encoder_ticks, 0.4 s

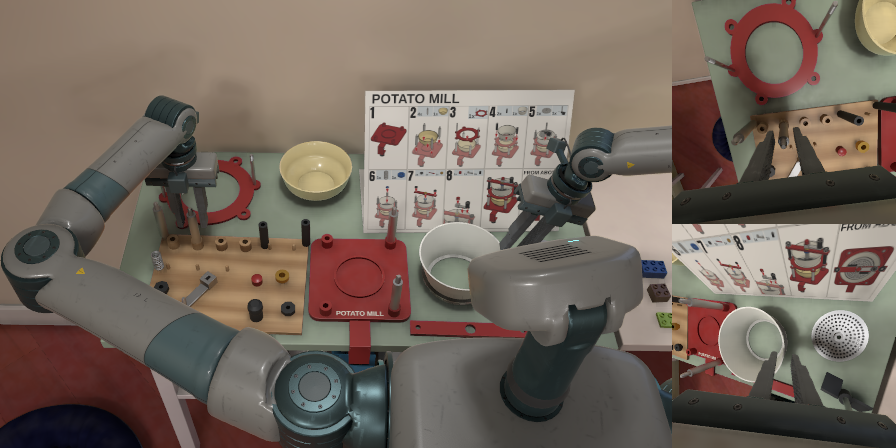R joints 117 37 -125 118 -71 48 -114, 528 -114 110, 0 31 -95, 1 -95 -31, 26. L joints 93 68 -92 93 91 -90 26, 582 514 95, 0 0 -100, 1 -100 0, 34. Torso joints 612. Base. Camera -299 214 1131, 65 1 -76, 3 -100 1
3378,2472,628,3390,1245,2596,756,26,3104,2824,996,3108,3082,1023,2341,34,612,0,0,2048

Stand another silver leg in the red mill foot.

3378,2472,628,3390,1245,2596,755,26,3104,2824,997,3106,3083,1022,2345,8,612,0,0,2048
